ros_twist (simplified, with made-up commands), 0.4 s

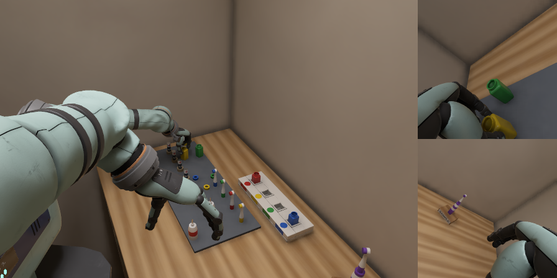R 342 33 1205, 0 0 -100, 100 0 0, 81, tips 13 -10 103, 18 89 104, 3 90 105. L 207 737 852, 0 0 -100, -54 -84 0, 11, tips 13 -23 104, 13 -56 105, 6 -36 62. Base. Camera 423 -310 1586, -10 84 -54, 99 10 -2

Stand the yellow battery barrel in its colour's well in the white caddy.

right_twist: {linear: {x: 0.000, y: 0.000, z: 0.000}, angular: {x: 0.00, y: 0.00, z: 0.00}}
right_gripper: {position: 0.081}
right_thumb: {thumb_x: 0.000, thumb_y: 0.000, thumb_z: 0.000}
right_index: {index_x: 0.000, index_y: 0.000, index_z: 0.000}
right_middle: {middle_x: 0.000, middle_y: 0.000, middle_z: 0.000}
left_twist: {linear: {x: 0.071, y: -0.046, z: 0.082}, angular: {x: 0.00, y: 0.00, z: -0.12}}
left_gripper: {position: 0.000}
left_thumb: {thumb_x: 0.001, thumb_y: -0.017, thumb_z: -0.006}
left_index: {index_x: 0.003, index_y: 0.017, index_z: -0.006}
left_middle: {middle_x: 0.000, middle_y: 0.000, middle_z: -0.007}
cmd_vel: {linear: {x: 0.000, y: 0.000}, angular: {z: 0.000}}
